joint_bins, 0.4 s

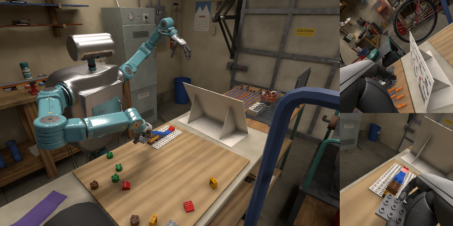R joints 100 40 -98 107 114 -51 -18, 403 -53 95, -26 4 -97, 17 99 -1, 26, tips 16 19 107, 16 76 108, 6 45 63. L joints 40 108 12 99 109 -94 12, 347 478 407, 0 0 -100, -100 0 0, 96, tips 15 12 123, 21 -106 124, 4 -106 125. Torso joints 294. Base. Camera 909 -708 657, -42 79 -45, 88 47 1

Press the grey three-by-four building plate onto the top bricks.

138 85 120 120 108 152 179 30 128 128 128 128 128 128 128 128 128 128 128 128 128 128 128 128 255 128 128 128 128 128 128 128 128 128 128 128 128 128
